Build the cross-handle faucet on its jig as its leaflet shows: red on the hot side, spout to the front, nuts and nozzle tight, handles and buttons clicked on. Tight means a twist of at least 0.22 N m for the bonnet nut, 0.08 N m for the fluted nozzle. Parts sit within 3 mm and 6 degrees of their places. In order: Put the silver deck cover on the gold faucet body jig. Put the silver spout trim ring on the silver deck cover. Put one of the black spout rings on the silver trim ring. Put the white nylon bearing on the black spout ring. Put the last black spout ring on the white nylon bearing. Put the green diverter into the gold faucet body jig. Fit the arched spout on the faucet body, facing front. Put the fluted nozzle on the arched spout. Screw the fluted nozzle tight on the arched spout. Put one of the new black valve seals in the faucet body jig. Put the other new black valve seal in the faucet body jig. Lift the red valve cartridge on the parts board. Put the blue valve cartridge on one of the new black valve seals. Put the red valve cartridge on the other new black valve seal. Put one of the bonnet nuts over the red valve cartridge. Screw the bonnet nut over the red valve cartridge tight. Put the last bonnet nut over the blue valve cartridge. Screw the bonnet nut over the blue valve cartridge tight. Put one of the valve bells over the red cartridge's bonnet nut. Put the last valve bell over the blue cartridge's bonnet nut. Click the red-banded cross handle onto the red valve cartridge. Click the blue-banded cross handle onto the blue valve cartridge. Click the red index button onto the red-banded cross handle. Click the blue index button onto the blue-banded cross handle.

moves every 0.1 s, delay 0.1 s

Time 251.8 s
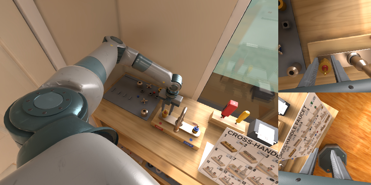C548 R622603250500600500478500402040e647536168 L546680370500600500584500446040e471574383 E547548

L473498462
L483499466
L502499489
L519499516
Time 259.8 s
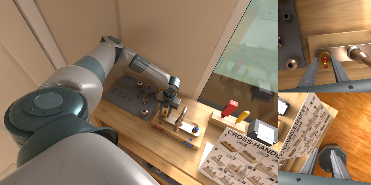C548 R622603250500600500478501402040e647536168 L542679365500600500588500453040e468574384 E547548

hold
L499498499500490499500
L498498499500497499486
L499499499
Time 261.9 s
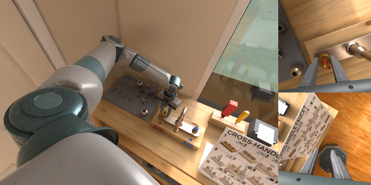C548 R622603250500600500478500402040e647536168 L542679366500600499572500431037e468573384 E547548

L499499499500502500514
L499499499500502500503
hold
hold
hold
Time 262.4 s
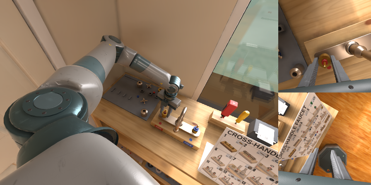C548 R622603250500600500478500402040e647536168 L542679366500600499571500430040e468573384 E547548

hold
hold
L499488500
L499476500e498486503
L500462500e495477505
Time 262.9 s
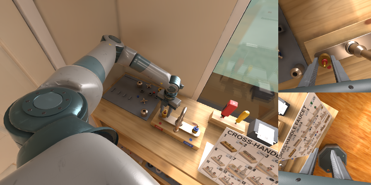C548 R622603250500600500478500402040e647536168 L542679366500600499571500429040e468573384 E547548

L500455502
L499459512500498500500
L500467525500495500500
L500479543500491500500
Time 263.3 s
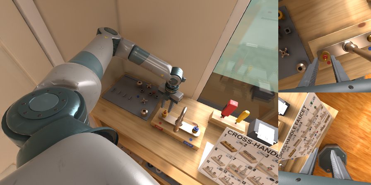C548 R622603250500600500478500402040e647536168 L543665368500600500571500430040e466565385 E547548

L501487557500488500500
L501492566500487500500
L502494570500486500500
L502494571501486500500
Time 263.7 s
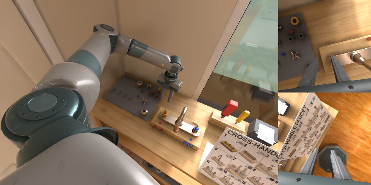C548 R622603250500600500478500402040e647536168 L543661385500600499579500439040e464563385 E547548

L502494571501486500509
L501494571501486500500
L501494571501486500500
L501494571501486500500
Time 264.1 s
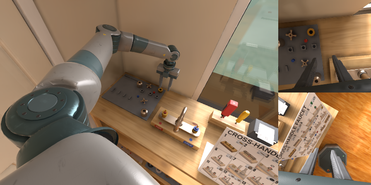C548 R622603250500600500478500402040e647536168 L544660405500600499587500450049e466563385 E547548

L502495568501486500500
L501495559501488500500
L500496546502490500500
L500496528
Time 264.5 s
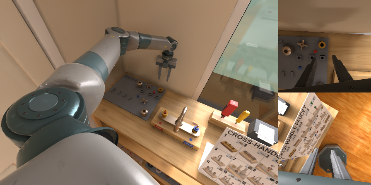C548 R622603250500600500478500402040e647536168 L545658428500600498594500465049e475565384 E547548

L500497514
hold
hold
hold
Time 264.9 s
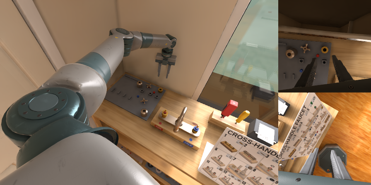C548 R622603249500600500478500402040e647536168 L545658434500600500595500469049e480566383 E547548

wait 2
R499500499
R499503499e501503503 L499503499e506503499
R499511499e501511503 L499510499e506511499
R499520499e501520503 L499520499e506520499
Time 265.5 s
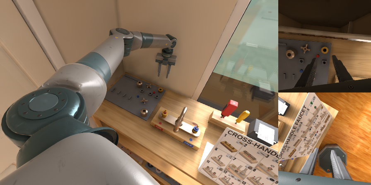C548 R622603250500600500478500402040e647536168 L545658434500600500595500469049e480565383 E547548

R499530499e501528503 L500529499e506530498
R500533499e501532503 L499533499e506533498
R500532499e501530503 L499531499e506532498
R499527499e501527502 L499527499e505528499
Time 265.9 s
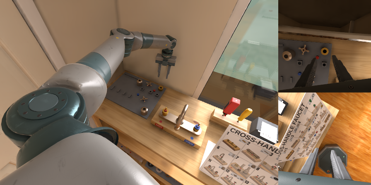C548 R622604250500600500478500402040e647537168 L545659434500600500595500469049e481566383 E547548

R499525499e500527502 L499525498e505529499
R499525499e500528502 L499525498e505529499
R499526499e501528503 L499526499e504530499
R499526499e500528503 L499526499e504529499
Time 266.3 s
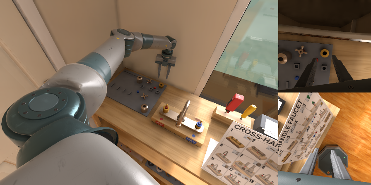C548 R622605250500600500478500402040e647537168 L545660434500600500595500469049e481566383 E547548

R499522499e500526503 L499522499e503527500
R499514499e500519502 Le503519500
L499505499
hold
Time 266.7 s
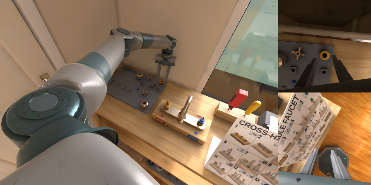C548 R622604250500600500478500402040e647537168 L545659434500600500595500469049e480566383 E547548

hold
hold
hold
hold
L499503499500505499500
